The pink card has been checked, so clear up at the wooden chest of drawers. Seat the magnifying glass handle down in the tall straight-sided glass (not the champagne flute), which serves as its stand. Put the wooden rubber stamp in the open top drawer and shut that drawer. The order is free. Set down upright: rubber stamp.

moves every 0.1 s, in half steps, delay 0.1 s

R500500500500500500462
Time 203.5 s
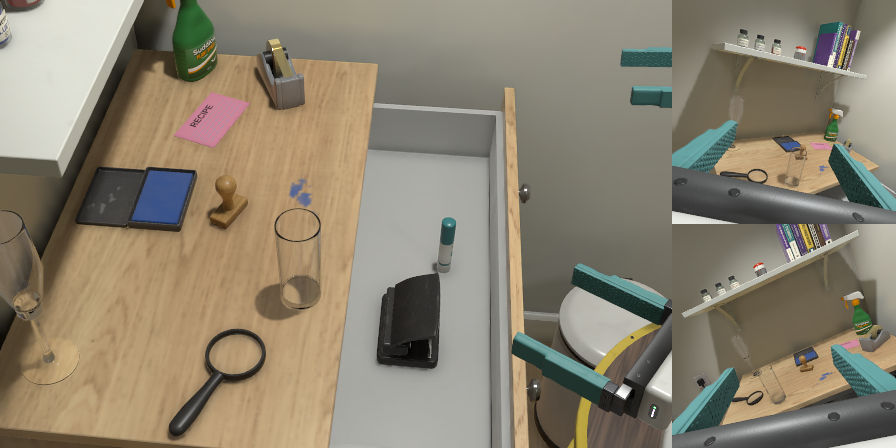C546 R599699508401507512513519597110e717684428 L551686394422507562563505578110e689684372

R477498502
R442496507500500497500
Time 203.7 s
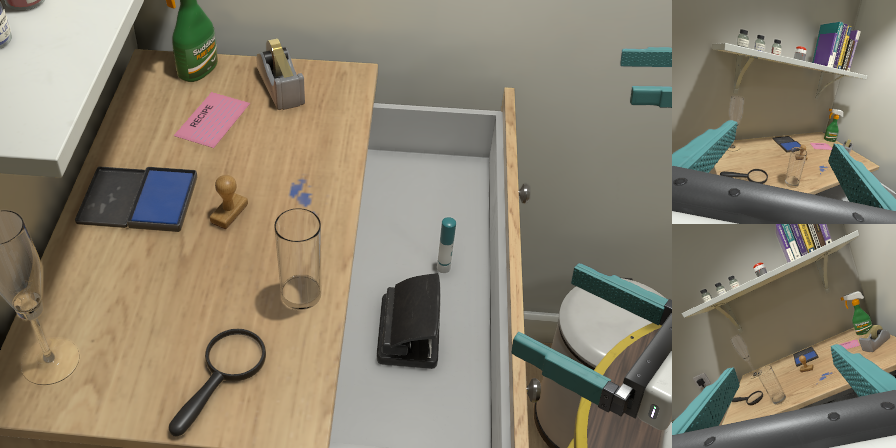C546 R599699508401507512513519597110e717684428 L551686394422507562563505578110e689684372

R412502513500498490500 L500500500
R395508514501498486500
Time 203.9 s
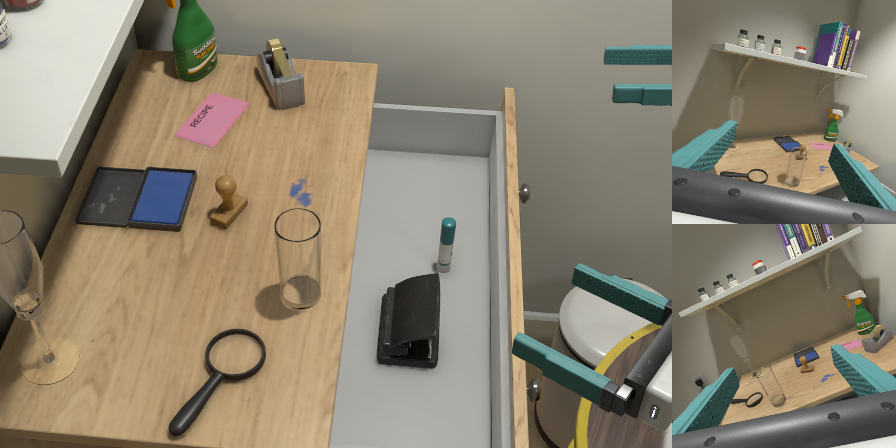C546 R590699509401509512513519597108e715681433 L551686394422507562563505578110e689684372

R388514514504498483500
R386518512502496481500
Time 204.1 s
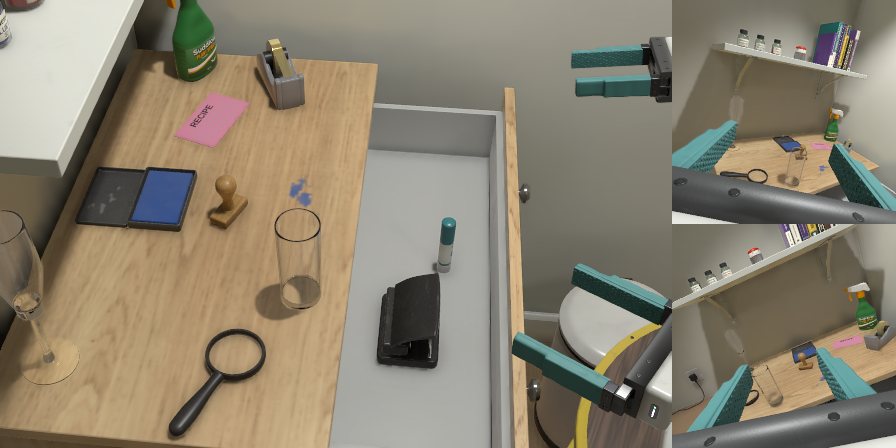C546 R578700510402516511513517598072e709674441 L551686394422507562563505578110e689684372

R388524514502496481500
R389528515504498480500
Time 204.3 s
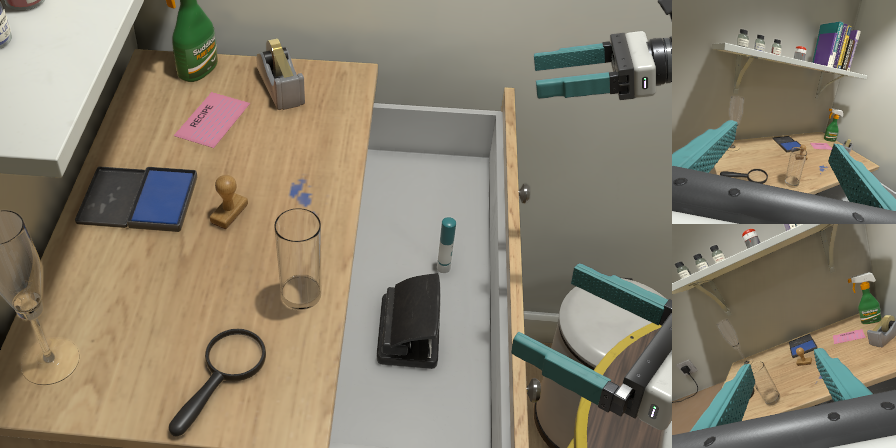C546 R565703512403523509513515598072e700667449 L551686394422507562563505578110e689684372

R389530515504498480500
R390530513502496481500
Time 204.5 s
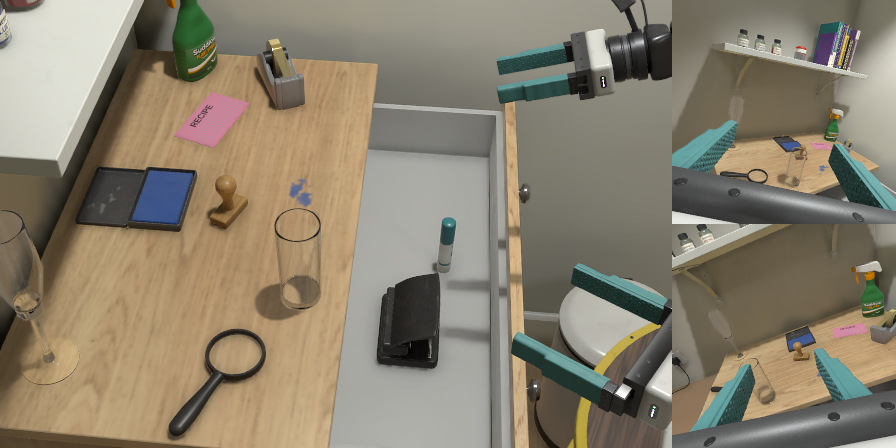C546 R552706513405531508513512598072e689662457 L551686394422507562563505578110e689684372

R392532515501496480500
R395536514501498480500
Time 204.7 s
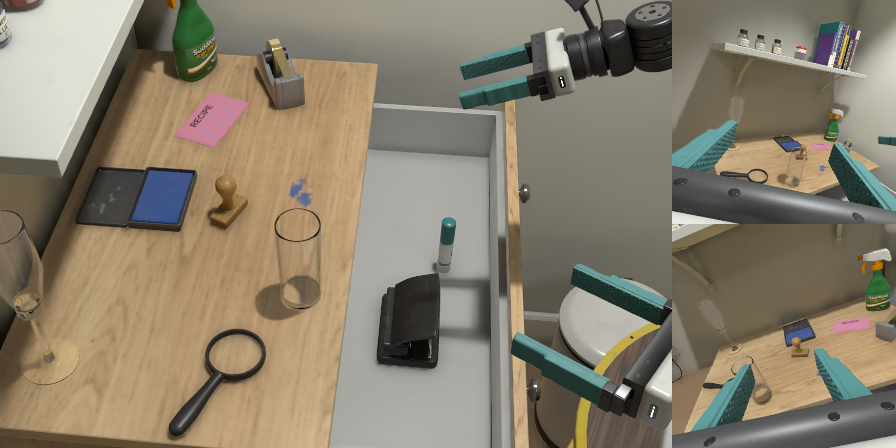C546 R543709514407536507512511599072e678659465 L551686394422507562563505578110e689684372

R395538514504498480500
R395538514504496480500
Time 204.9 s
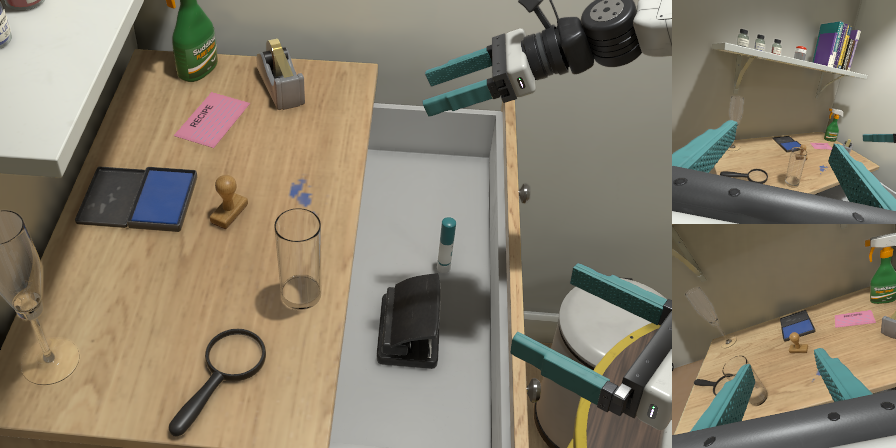C546 R528714516411546506512509599072e666658471 L551686394422507562563505578110e689684372

R396538516502496481500
R396540516502498481500
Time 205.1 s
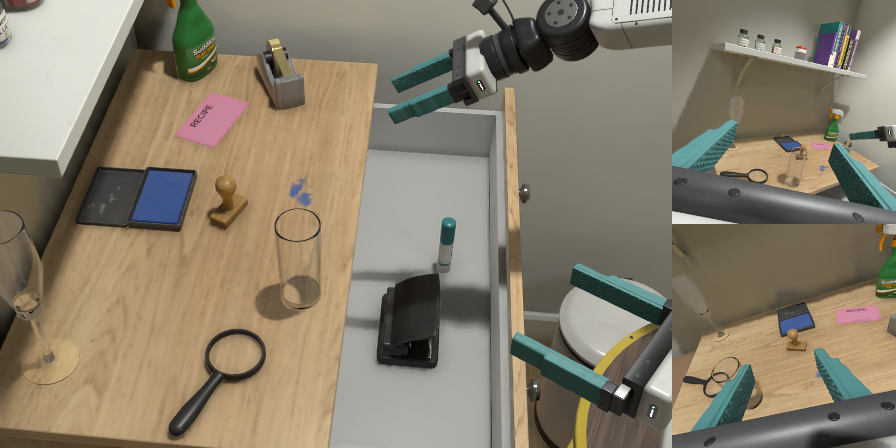C546 R516719518415553505510507599072e654659478 L551686394422507562563505578110e689684372

R398542514502498481500
R398544514504498480500
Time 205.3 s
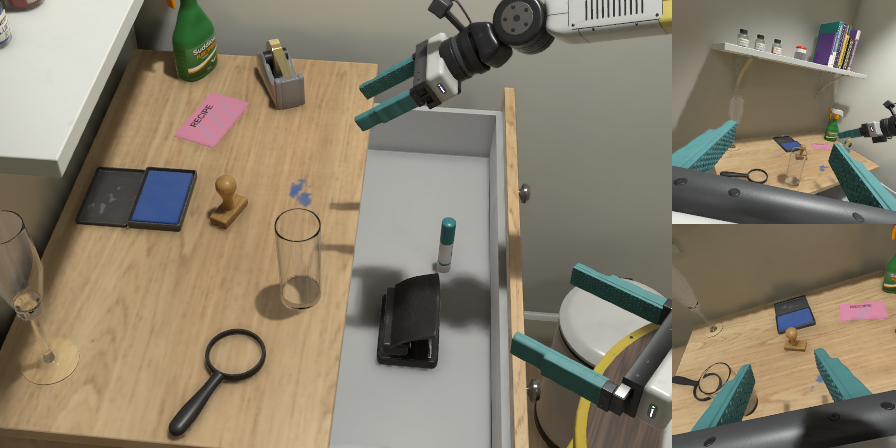C546 R504724519419559504510506599072e642661485 L551686394422507562563505578110e689684372

R399548515504498480500
R400550514504496480500
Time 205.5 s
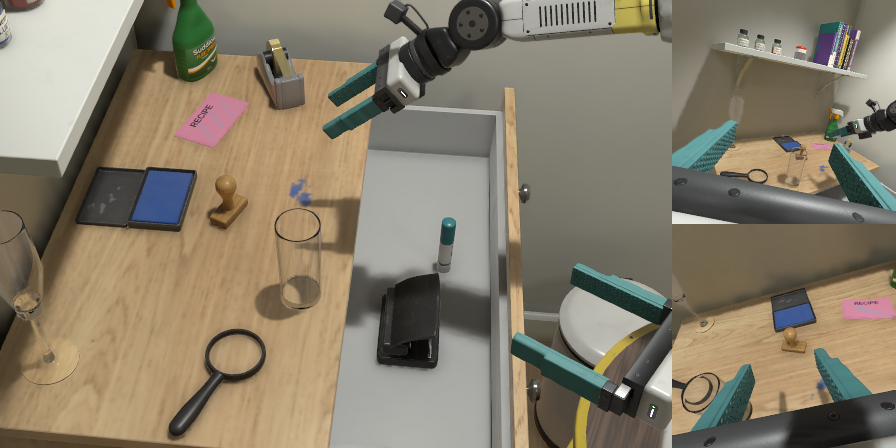C546 R492729521424565504509504600072e628665488 L551686394422507562563505578110e689684372

R403552514502496481500
R405554512504498483500
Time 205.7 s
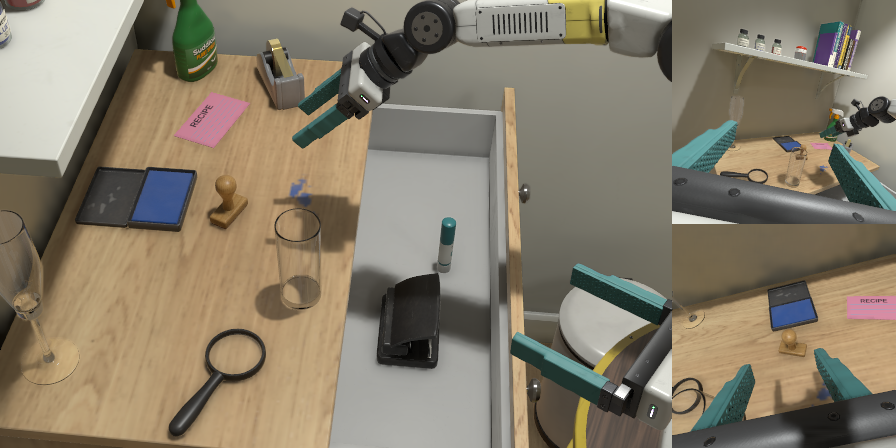C546 R481735522430571503507502600072e614671489 L551686394422507562563505578110e689684372

R406558513504498485500
R410560511502498491500
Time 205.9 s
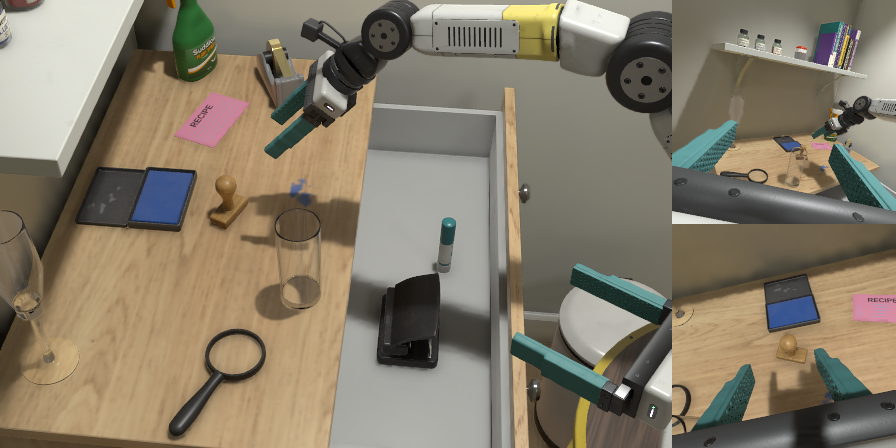C546 R473740523434575503507501600072e600680490 L551686394422507562563505578110e689684372

R427560510501500496500
R447554508
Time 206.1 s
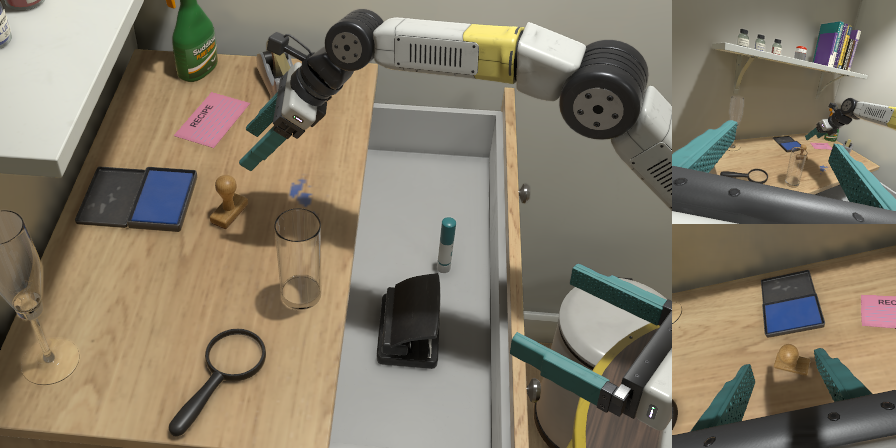C546 R462747524438578503506500600072e587692491 L551686394422507562563505578110e689684372

R469534503
R490512502
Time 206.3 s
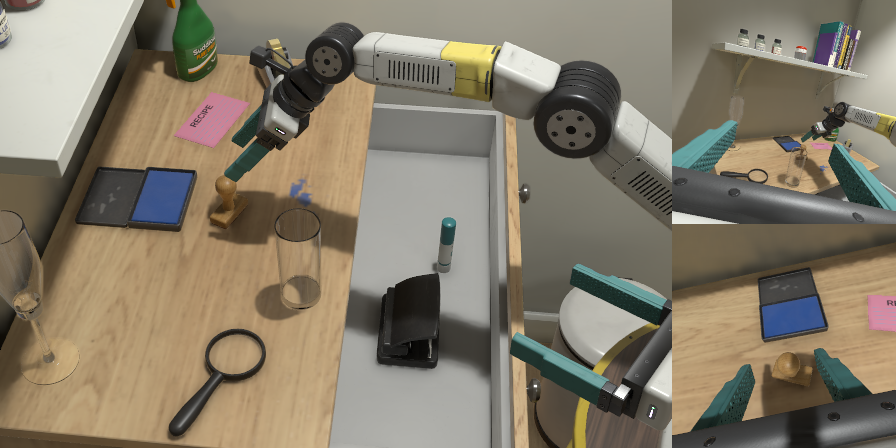C546 R455755525438579504506500600072e580701492 L551686394422507562563505578110e689684372

hold
hold
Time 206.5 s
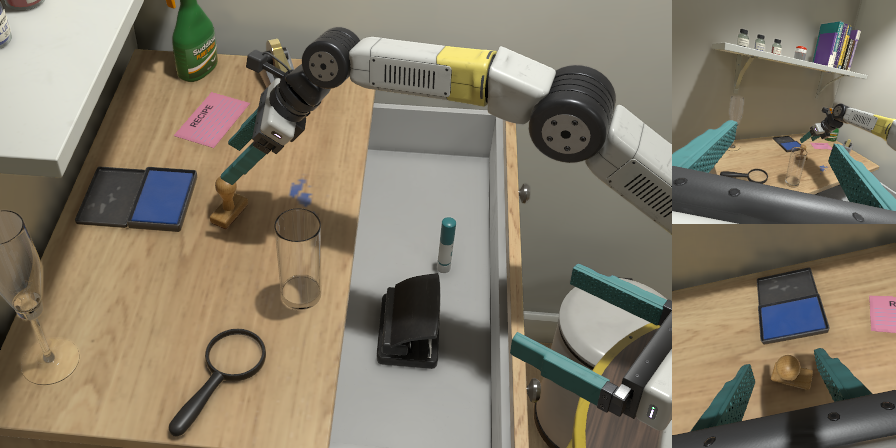C546 R454756526438578504506500600072e579703492 L551686394422507562563505578110e689684372

hold
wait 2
R504496498
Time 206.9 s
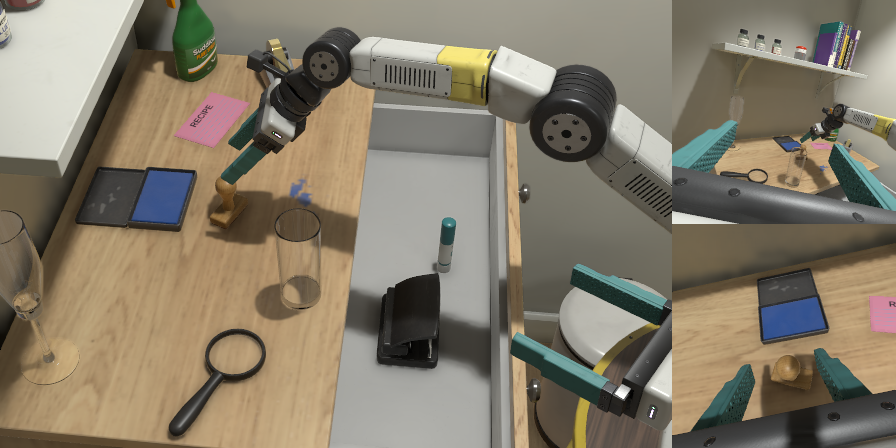C546 R454755526438578504506500600072e579703492 L551686394422507562563505578110e689684372

hold
hold
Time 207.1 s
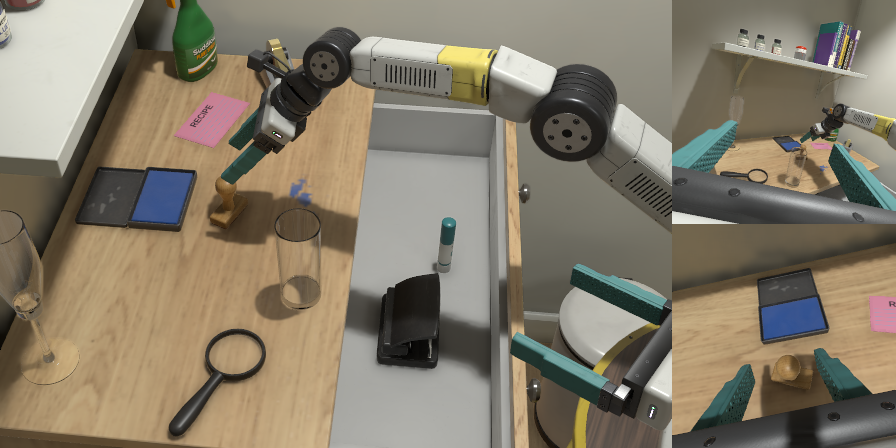C546 R454755526438578504506500600072e579702492 L551686394422507563563505578110e689684372

R502500501
R494518501
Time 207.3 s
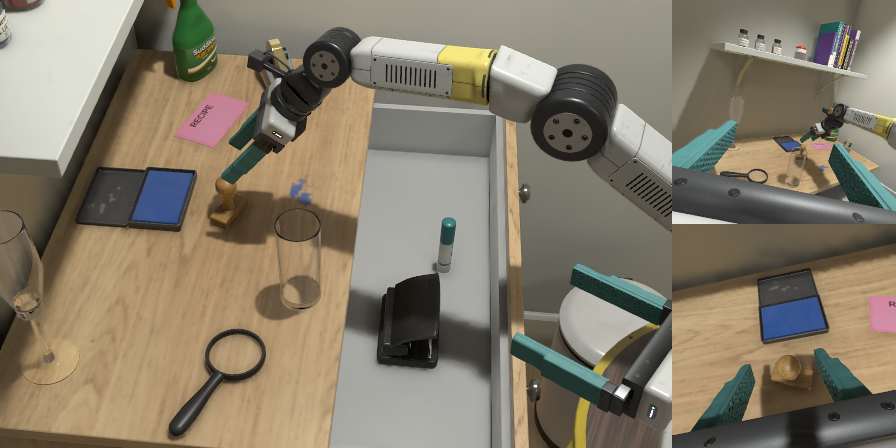C546 R454755525438578504506500600072e579702492 L551686394422507563563505578110e689684372

R489540501
R483552502
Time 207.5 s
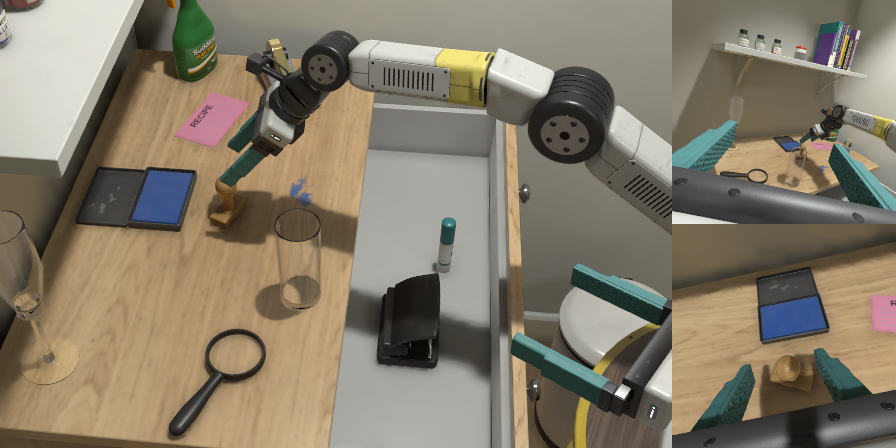C546 R453758526438578504506500600072e579704492 L551686394422507563563505578110e689684372

R483550502
R484548500
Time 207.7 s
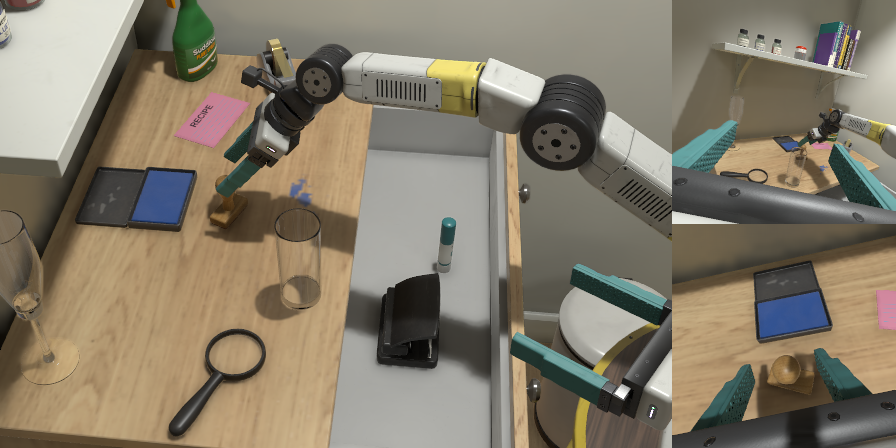C546 R452763526438578504506500600072e577707492 L551686394422507563563505578110e689684372

R487542500
R492532501
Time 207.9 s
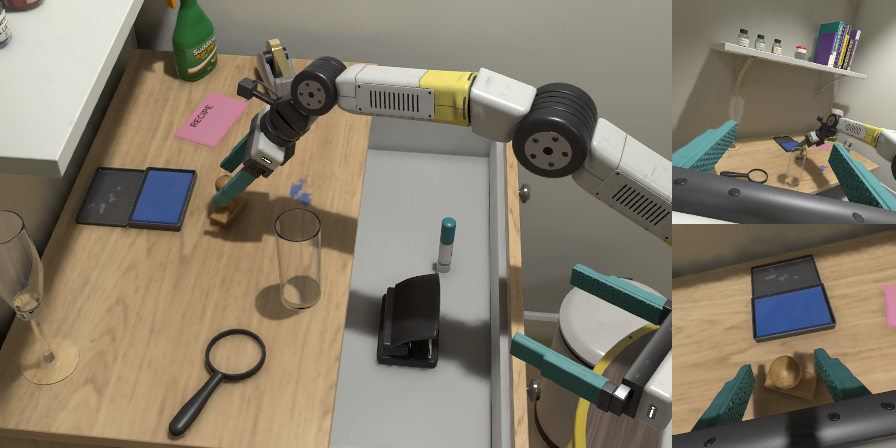C546 R449770526438578504506500600072e575711493 L551686394422507563563505578110e689684372

R494520501
R499510502
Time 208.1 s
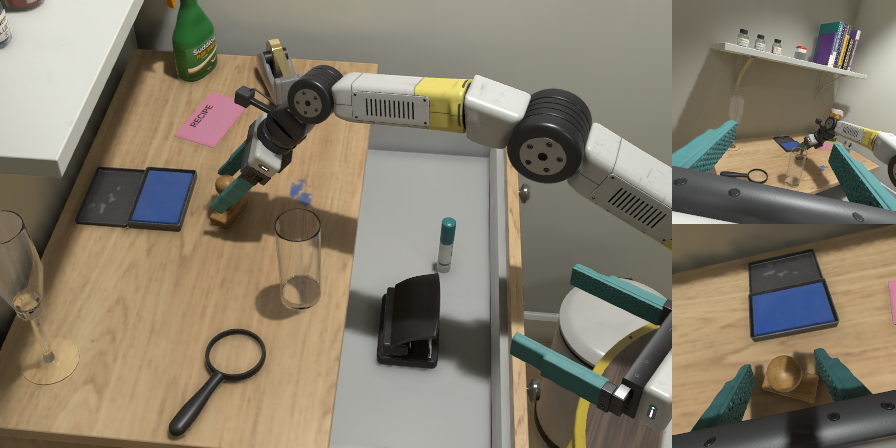C546 R448773526438578504506500600072e573714493 L551686394422507563563505578110e689684372

hold
R503498500
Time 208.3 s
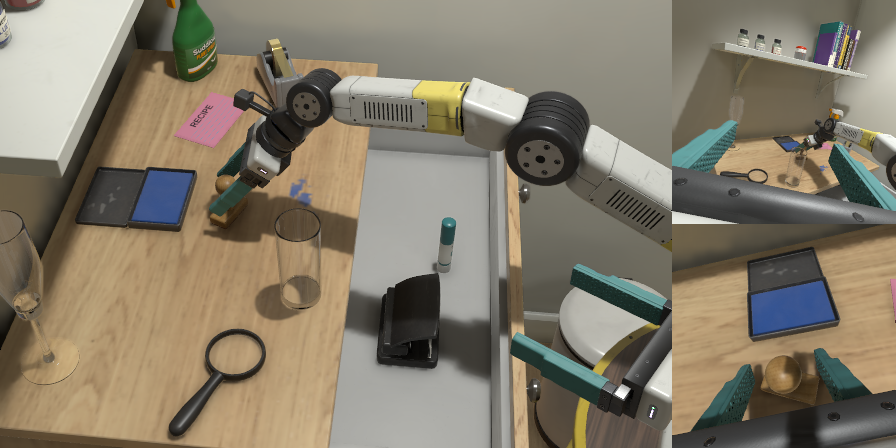C546 R448774526438578504506500600072e573715493 L551686394422507563563505578110e689684372

R503498500500500500460
R503498500500500500460
R503498500500500500460
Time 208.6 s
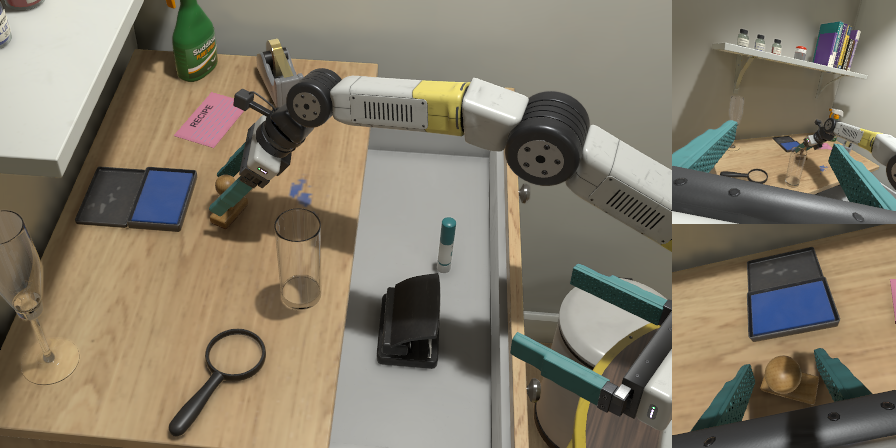C546 R448774526438578504506500600072e573715493 L551686394422507563563505578110e689684372

hold
hold
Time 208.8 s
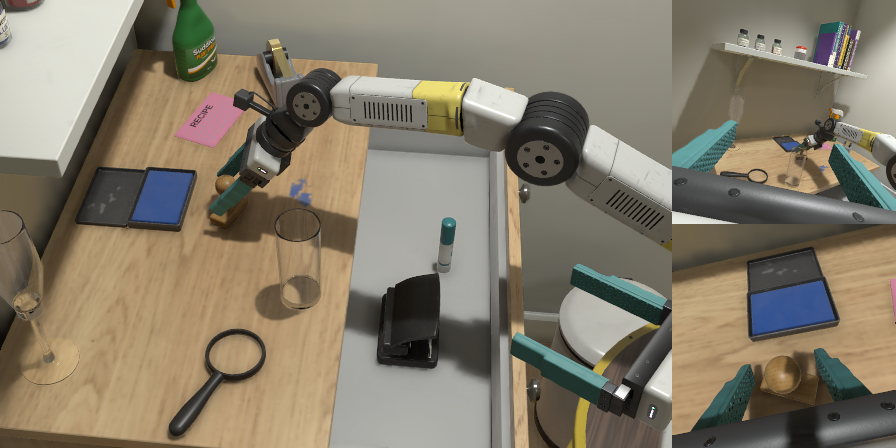C546 R448774526438578504506500600072e573715493 L551686394422507563563505578110e689684372

R503498500500500500473
hold
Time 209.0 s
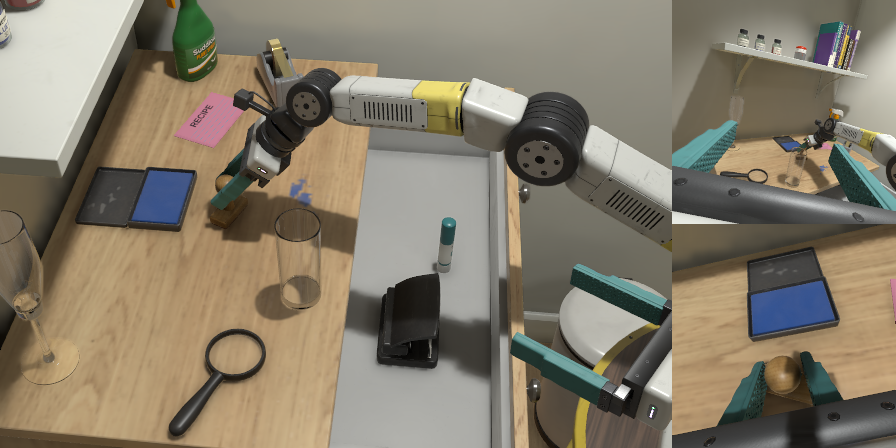C546 R448774526438578504506500600035e573715493 L551686394422507563563505578110e689684372

hold
hold
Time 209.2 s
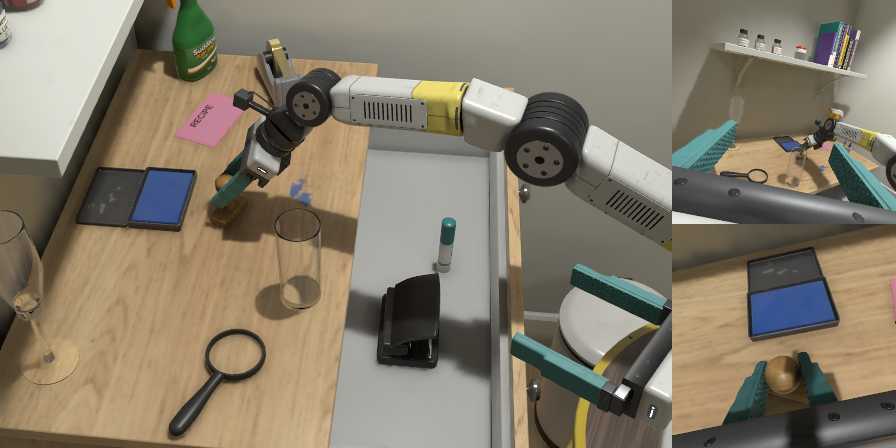C546 R448774526438578504506500600035e572715493 L551686394422507563563505578110e689684372

hold
R504496498
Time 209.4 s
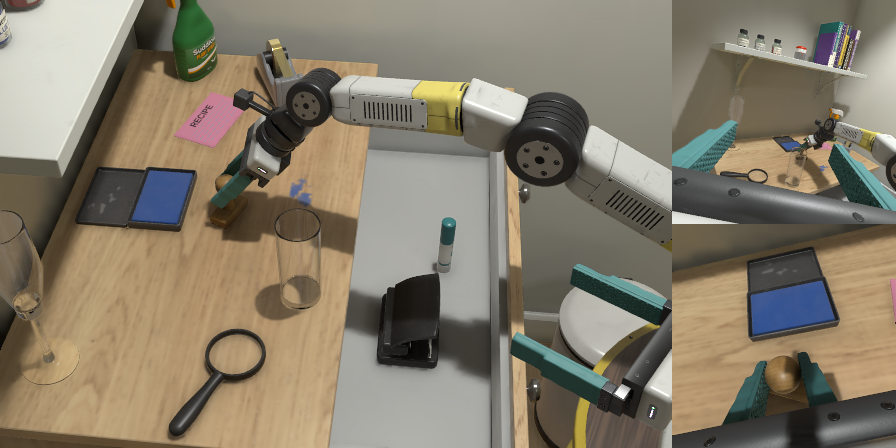C546 R448774526438578504506500600034e572715493 L551686394422507563563505578110e689684372

R504484498
R501472498
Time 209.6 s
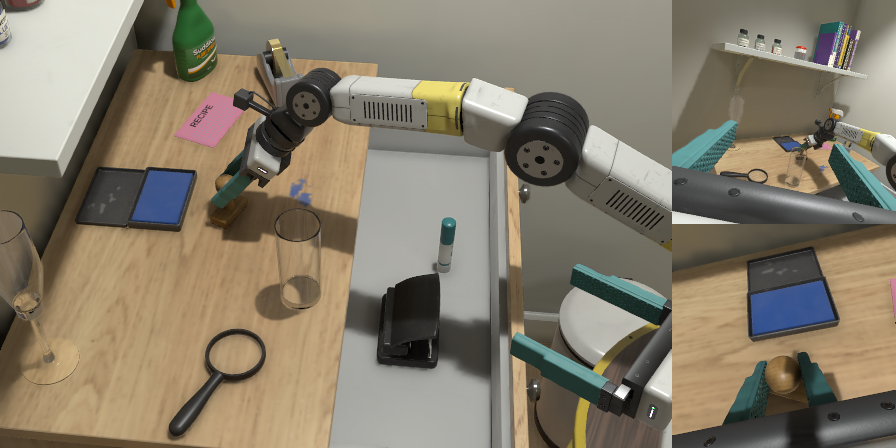C546 R448774526438578504506500600034e573715493 L551686394422507563563505578110e689684372

R501464498
R503466500
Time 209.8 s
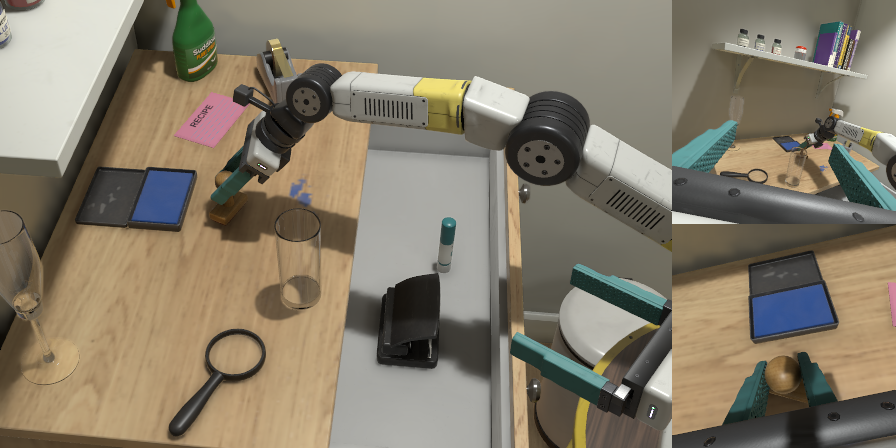C546 R448772526438578504506500600034e573715493 L551686394422507563563505578110e689684372

R504476498
hold
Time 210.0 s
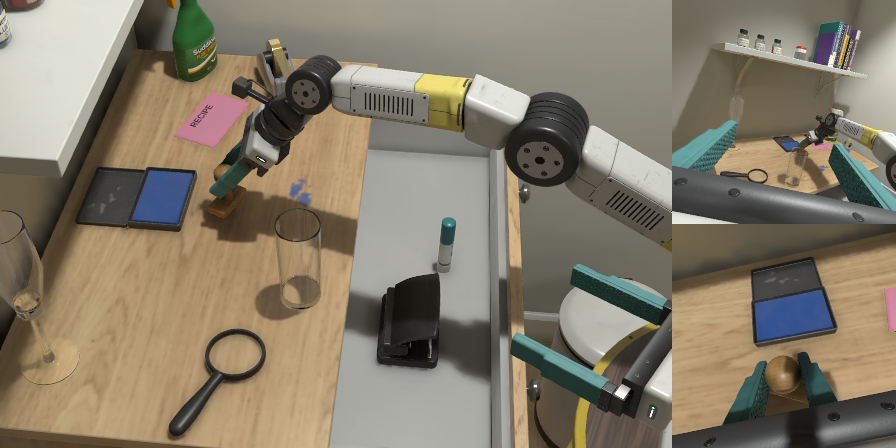C546 R448768526438578504506500600034e572715493 L551686394422507563563505578110e689684372

hold
hold
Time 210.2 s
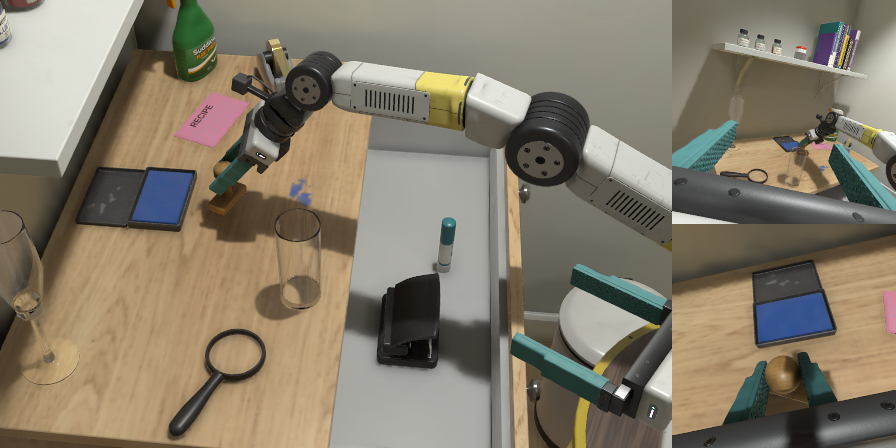C546 R448767526438578504506500600034e573715493 L551686394422507563563505578110e689684372

hold
R531494497
R562490494
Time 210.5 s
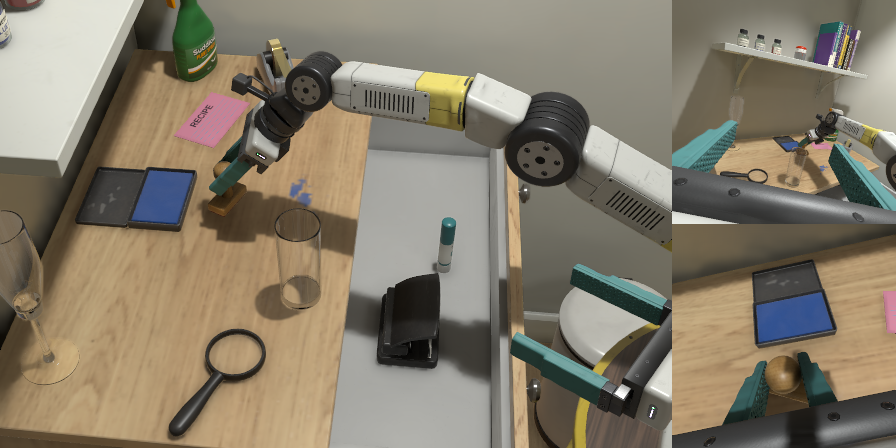C546 R448767526438578504506500600034e573715493 L551686394422507563563505578110e689684372

R586484493
R599490493
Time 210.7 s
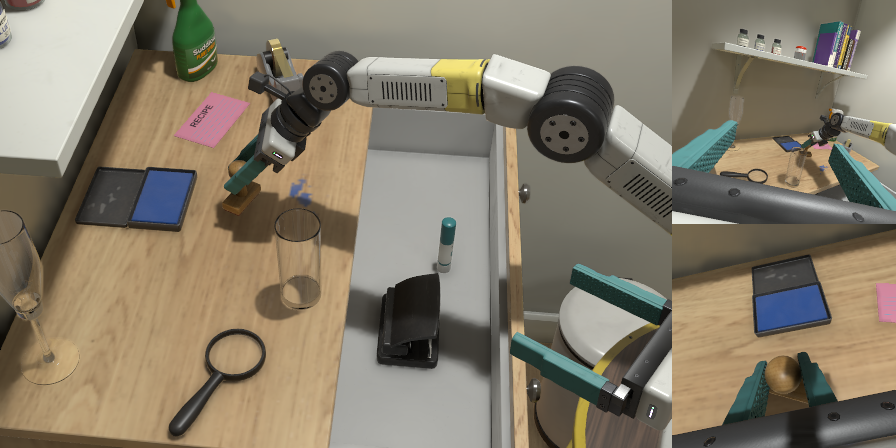C546 R456765525437578504506500600034e579704492 L551686394422507563563505578110e689684372

R605492496
R608494498
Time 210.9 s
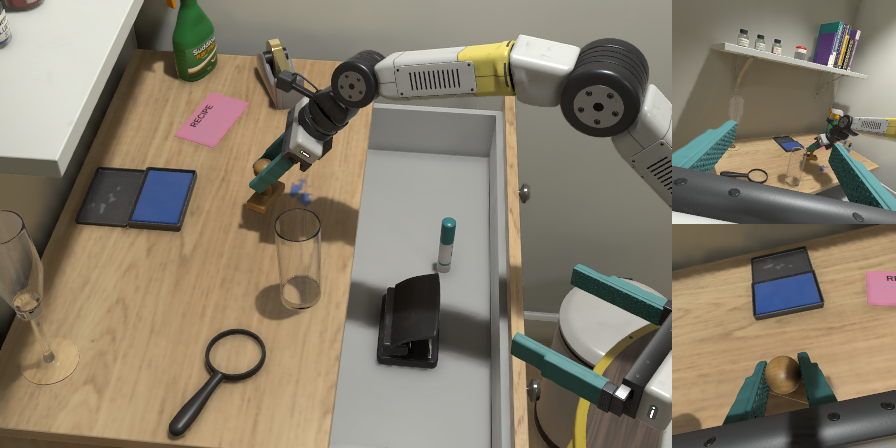C546 R467764525437578504506500600034e588692492 L551686394422507563563505578110e689684372

R610496502
R609498507
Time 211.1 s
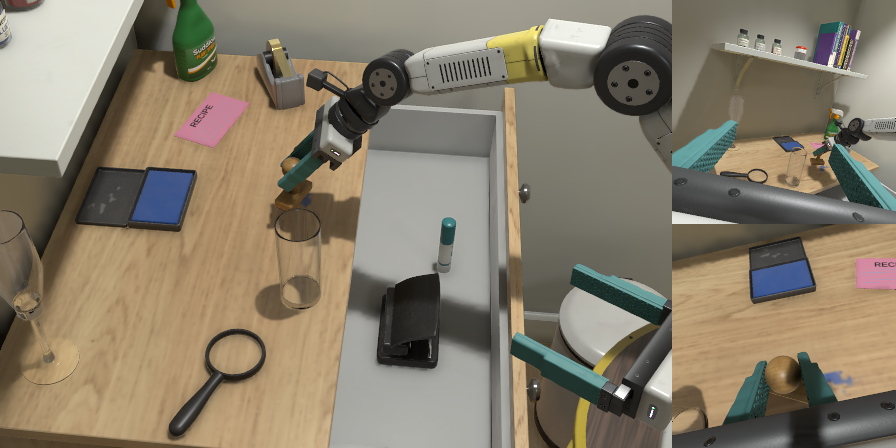C546 R476764525437578504506500600034e597683492 L551686394422507563563505578110e689684372

R606500513e581456515
R604504518e578464518
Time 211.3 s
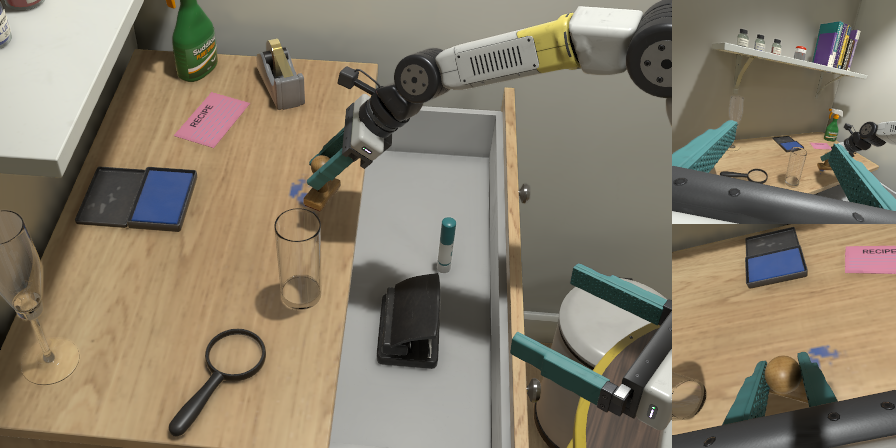C546 R491763526437578504506500600034e607677493 L551686394422507563563505578110e689684372

R602512527e572474520
R597520536500502500500e563482524
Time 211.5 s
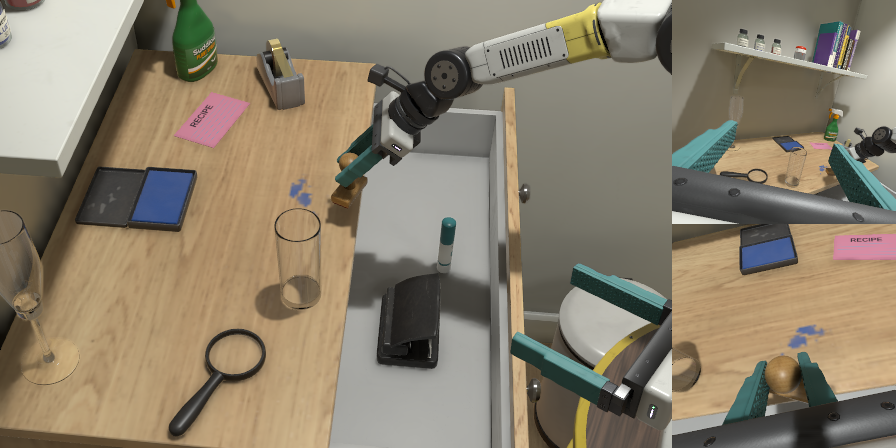C546 R502764529437578504506500600034e616673495 L551686394422507563563505578110e689684372

R587530546
R576542555
